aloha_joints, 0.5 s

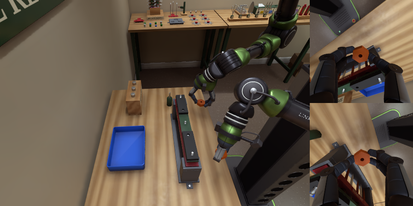R joints -35 -29 123 -33 -70 -123, 306 -132 115, 0 0 -100, -95 31 0, 28, tips 0 -21 143, 12 23 146, -12 24 146. L joints -33 -25 127 -40 -96 -101, 305 160 154, 0 0 -100, 61 79 0, 27, tips 0 21 143, 12 -24 146, -12 -22 146. Torso joints 809. Base. Camera 513 455 684, 2 -72 -69, -100 1 -3
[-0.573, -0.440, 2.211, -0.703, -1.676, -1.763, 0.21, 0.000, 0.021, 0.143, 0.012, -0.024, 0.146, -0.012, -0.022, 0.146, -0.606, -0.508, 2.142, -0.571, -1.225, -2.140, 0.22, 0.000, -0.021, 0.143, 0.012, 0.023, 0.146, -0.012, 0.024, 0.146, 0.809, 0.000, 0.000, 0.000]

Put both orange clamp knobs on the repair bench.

[-0.547, -0.492, 1.921, -0.678, -1.172, -1.830, 0.10, 0.000, -0.006, 0.131, 0.012, 0.001, 0.136, -0.012, 0.002, 0.136, -0.641, -0.440, 1.847, -0.682, -1.173, -1.804, 0.10, 0.000, 0.007, 0.130, 0.012, -0.002, 0.136, -0.012, -0.001, 0.136, 0.809, 0.000, 0.000, 0.001]
